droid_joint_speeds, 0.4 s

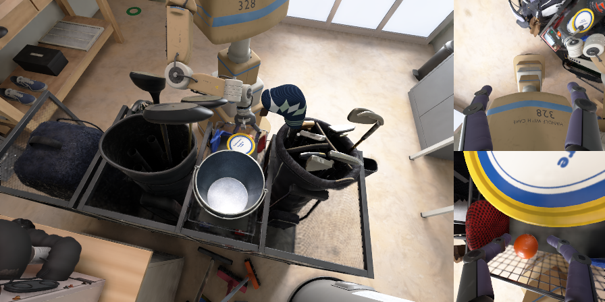R joints 40 34 -58 95 -63 -60 -111, 443 -252 780, 44 -6 -89, -62 -74 -25, 61, tips 0 -39 146, 0 39 147. L joints 168 -14 -128 77 -21 84 -57, 284 -10 1276, 0 0 -100, 0 -100 0, 126, tips 0 75 146, 0 -74 147. Torso joints 528. Camera 771 -607 1612, -36 26 -90, 54 84 3

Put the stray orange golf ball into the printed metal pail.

[0.10, -0.09, 0.14, -0.19, -0.36, 0.31, 0.10, 0.51, 0.000, 0.000, 0.000, 0.000, 0.000, 0.000, 0.00, 0.00, 0.00, 0.00, 0.00, 0.00, 0.00, 0.00, 0.000, 0.000, 0.000, 0.000, 0.000, 0.000, 0.000]
